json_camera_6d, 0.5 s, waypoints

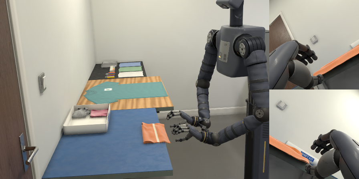R 220 201 2009, -92 39 6, -39 -89 -25, 38, tips 15 20 124, 21 74 125, 4 73 125, -12 74 121, -28 76 109. L 228 256 1805, -92 39 9, 40 89 24, 38, tips 15 -20 124, 21 -73 125, 4 -73 125, -13 -74 121, -28 -76 109. Base. Camera 748, -6 -96 -26
{"right": {"position": [0.220, 0.201, 2.009], "rotation": [0.040, 0.253, -0.967, -0.392, -0.886, -0.248], "gripper": 0.038, "thumb": [0.015, 0.020, 0.124], "index": [0.021, 0.074, 0.125], "middle": [0.004, 0.073, 0.125], "ring": [-0.012, 0.074, 0.121], "little": [-0.028, 0.076, 0.109]}, "left": {"position": [0.228, 0.256, 1.805], "rotation": [-0.011, -0.260, 0.965, 0.397, 0.885, 0.243], "gripper": 0.038, "thumb": [0.015, -0.020, 0.124], "index": [0.021, -0.073, 0.125], "middle": [0.004, -0.073, 0.125], "ring": [-0.013, -0.074, 0.121], "little": [-0.028, -0.076, 0.109]}, "base": [0.000, 0.000, 0.000]}

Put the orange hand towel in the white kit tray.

{"right": {"position": [0.220, 0.214, 2.012], "rotation": [0.046, 0.254, -0.966, -0.298, -0.920, -0.256], "gripper": 0.038, "thumb": [0.015, 0.020, 0.124], "index": [0.021, 0.074, 0.125], "middle": [0.004, 0.073, 0.125], "ring": [-0.012, 0.074, 0.121], "little": [-0.028, 0.075, 0.109]}, "left": {"position": [0.227, 0.269, 1.809], "rotation": [-0.006, -0.262, 0.965, 0.302, 0.919, 0.252], "gripper": 0.038, "thumb": [0.015, -0.020, 0.124], "index": [0.021, -0.073, 0.125], "middle": [0.004, -0.073, 0.125], "ring": [-0.013, -0.074, 0.121], "little": [-0.027, -0.076, 0.109]}, "base": [0.000, 0.000, 0.000]}
